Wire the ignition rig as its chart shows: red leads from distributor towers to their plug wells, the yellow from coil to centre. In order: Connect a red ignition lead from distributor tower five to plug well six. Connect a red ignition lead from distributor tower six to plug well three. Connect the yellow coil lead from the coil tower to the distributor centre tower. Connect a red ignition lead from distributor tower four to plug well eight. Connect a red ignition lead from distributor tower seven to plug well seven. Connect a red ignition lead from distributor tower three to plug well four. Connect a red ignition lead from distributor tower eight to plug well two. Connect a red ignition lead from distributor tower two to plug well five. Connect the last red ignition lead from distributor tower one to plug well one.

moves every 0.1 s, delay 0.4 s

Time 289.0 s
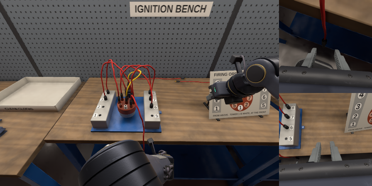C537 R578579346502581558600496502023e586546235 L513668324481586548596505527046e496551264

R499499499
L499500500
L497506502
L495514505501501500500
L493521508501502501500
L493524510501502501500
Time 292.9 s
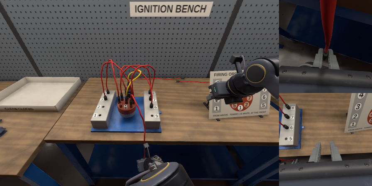C537 R578579346502581558600496502023e586546235 L509683327483584551597506522013e513564262

L474460514493517498500
L472461513494517496500
L471462511495518495500
L471465507496517495500
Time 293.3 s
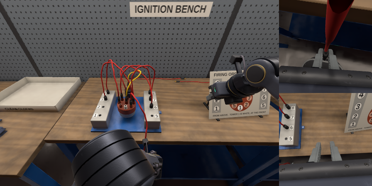C537 R578579346502581558600496502023e586546235 L506669323488589543599509507013e489548269

L472469503497517495500
L474474501498516495500
L475476501498515494500
L475477501499514494500
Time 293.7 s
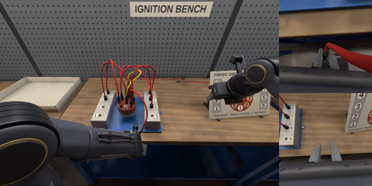C537 R578579346502581558600496502023e586546235 L495653328503593536598504482013e454540273

L474479501500513494500
L471479503500513494500
L469479505500514494500
L466479508501515494500
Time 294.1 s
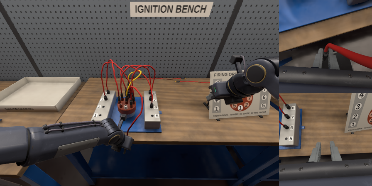C537 R578579346502581558600496502023e586546235 L483640329520593530591494459013e429541261

L464478510502515493500
L461477514502516493500
L460476519502517492500
L461476524503517492500
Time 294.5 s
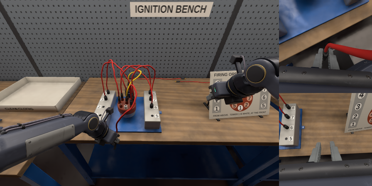C537 R578579346502581558600496502023e586546235 L473633330532591525582487444013e424542253

L463476529504517492500
L468477533505517492500
L473477539506517492500
L480478544507517492500
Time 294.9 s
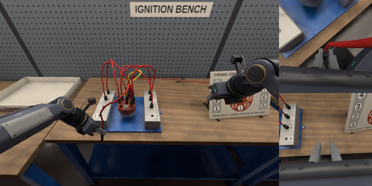C537 R578579346502581558600496502023e586546235 L457623336546587519566481427013e424543253

L487480547507516492500
L495483548508516492500
L501487546508515492500
L507493541509515492500
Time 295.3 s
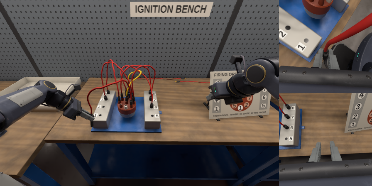C537 R578579346502581558600496502023e586546235 L443613350560579512544480412013e426544271

L510499535510514492500
L514507524510512494500
L516514515508509495500e503516519
L514515507505505497500
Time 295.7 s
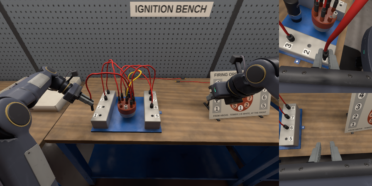C537 R578579345502581558600496502023e586546235 L439606369570571504520486403013e425554294

L510513502
L506507499
hold
hold
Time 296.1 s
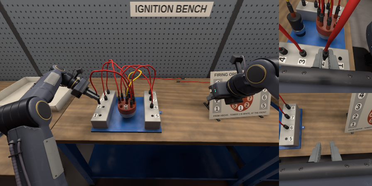C537 R578579345502581558600496502023e586546234 L444609381577564500501498400013e424564307

hold
L500500499
L499502500
L499504500
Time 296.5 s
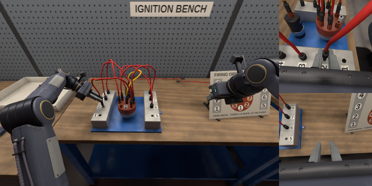C537 R578579345502581558600496502023e586546235 L447612381577563500500500400015e424565307

L499504499
L500503499
L500503499
L500504499
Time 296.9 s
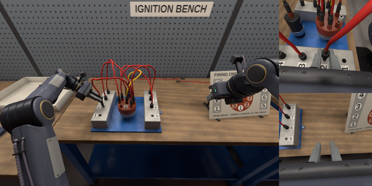C537 R578579345502581558600496502023e586546235 L446613382577563500500500400018e424565308

L500505499
L500505499
L500507499500500500500
L499508499
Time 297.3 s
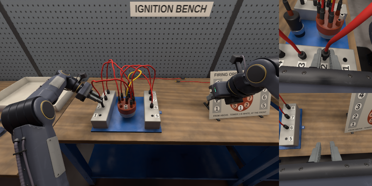C537 R578579345502581558600496502023e586546235 L446615382577563500500500400019e424565308

L498508499
L498506499
L498506499
L498506499
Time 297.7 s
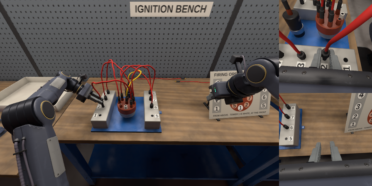C537 R578579345502581558600496502023e586546235 L447617382578563500499500400019e424566308

L498508500
L499499500
hold
hold
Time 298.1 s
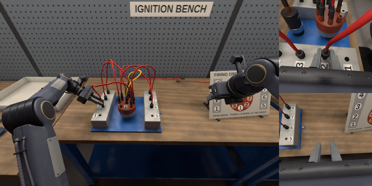C537 R578579345502581558600496502023e586546235 L447619382578563500499500400019e424566308

L498499499501500500500
hold
hold
L498499500500499501510
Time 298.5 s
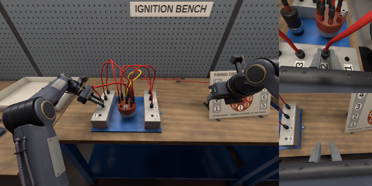C537 R578579345502581558600496502023e586546235 L447619382578563499499500400019e424566309

L498499500500499501509
hold
hold
hold
